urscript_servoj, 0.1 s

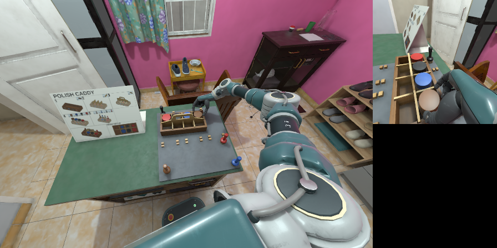R joints 63 52 -87 50 143 -62 -55, 571 -299 95, -30 42 -86, 79 61 2, 37, tips 15 11 124, 14 82 125, 6 44 69, -10 41 60, -22 40 54. Torso joints 841. Base. Head -22 55. Camera 121 -33 701, 53 -21 -82, -38 -93 0
servoj([1.1022, 0.9013, -1.5233, 0.8681, 2.4895, -1.0768, -0.9588])
rq_move(156)
set_thumb([0.015, 0.011, 0.124])
set_index([0.014, 0.082, 0.125])
set_middle([0.006, 0.044, 0.069])
set_ring([-0.010, 0.041, 0.060])
set_little([-0.022, 0.040, 0.054])
set_torso([0.841])
set_base([0.000, 0.000, 0.0000])
set_head([-0.3851, 0.9597])

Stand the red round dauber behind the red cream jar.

servoj([1.1213, 0.8931, -1.5171, 0.8346, 2.4821, -1.1106, -0.9537])
set_index([0.015, 0.081, 0.125])
set_middle([0.006, 0.044, 0.073])
set_ring([-0.010, 0.040, 0.065])
set_little([-0.021, 0.040, 0.058])
set_base([0.000, 0.000, -0.0001])
set_head([-0.3829, 0.9603])
